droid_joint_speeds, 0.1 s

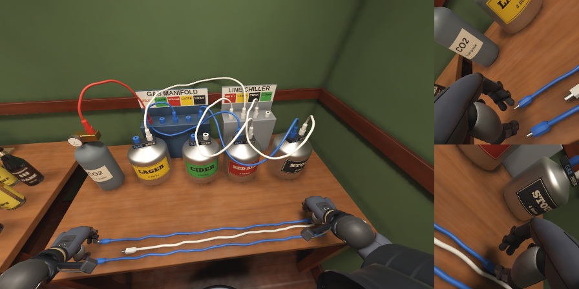R joints -53 39 23 134 10 -51 30, 296 -436 70, 4 -25 -97, 99 -15 8, 23, tips 15 27 124, 24 66 126, 6 66 125, -10 40 66, -21 39 59. L joints -22 49 -2 128 20 -60 23, 401 337 72, 7 15 -99, -99 13 -5, 23, tips 15 -28 124, 24 -66 125, 6 -66 125, -10 -40 66, -21 -39 60. Torso joints 705. Base. Camera 130 -23 683, 71 -20 -68, -27 -96 0

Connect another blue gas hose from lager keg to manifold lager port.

[-0.23, -0.16, 0.20, 0.01, 0.01, 0.13, 0.01, 0.75, 0.000, 0.000, 0.000, 0.000, 0.000, 0.000, 0.000, 0.000, 0.000, 0.000, 0.000, 0.000, 0.000, 0.000, 0.000, 0.35, -0.05, -0.29, -0.08, 0.01, -0.10, -0.11, 0.76, 0.000, 0.000, 0.000, 0.000, 0.000, 0.000, 0.000, 0.000, 0.000, 0.000, 0.000, 0.000, 0.000, 0.000, 0.000, 0.000, 0.000, 0.000, 0.15]
